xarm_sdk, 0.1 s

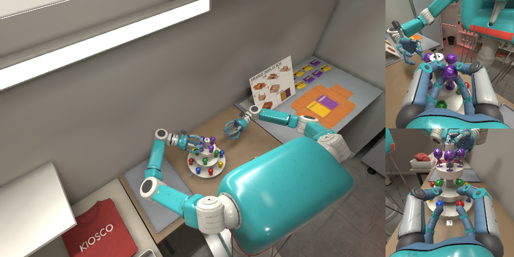R 448 -81 166, -17 97 -17, 72 0 -70, 44, tips 0 -29 123, 29 0 123, 0 29 123, -29 0 123. L 415 116 226, -55 -81 -21, -68 29 68, 24, tips 0 18 123, 18 0 123, 0 -19 123, -19 0 123. Base. Camera -134 410 1163, 56 -26 -79, -45 -89 -3
right.set_servo_cartesian([447.8, -81.0, 165.6, -104.1, -44.2, 20.1])
right.set_gripper_position(297)
right.move_thumb(0.0, -28.7, 123.4)
right.move_index(28.6, 0.0, 123.1)
right.move_middle(0.0, 28.7, 123.3)
right.move_ring(-28.7, 0.0, 123.2)
left.set_servo_cartesian([414.9, 116.2, 225.6, 107.0, -44.8, -46.7])
left.set_gripper_position(161)
left.move_thumb(0.0, 18.5, 122.6)
left.move_index(18.2, 0.0, 123.1)
left.move_middle(0.0, -18.8, 122.8)
left.move_ring(-19.1, 0.0, 122.6)
base.move(0.0, 0.0, 0.0)

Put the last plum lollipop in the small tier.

right.set_gripper_position(298)
right.move_thumb(0.0, -28.3, 123.3)
right.move_index(28.3, 0.0, 123.1)
right.move_middle(0.0, 28.8, 123.3)
right.move_ring(-28.8, 0.0, 123.2)
left.set_servo_cartesian([414.9, 116.1, 220.2, 107.0, -44.8, -46.8])
left.set_gripper_position(60)
left.move_thumb(0.0, 5.5, 115.8)
left.move_index(-1.8, 0.0, 112.0)
left.move_middle(0.0, 0.3, 112.5)
left.move_ring(0.1, 0.0, 112.5)
base.move(0.1, 0.0, 0.0)
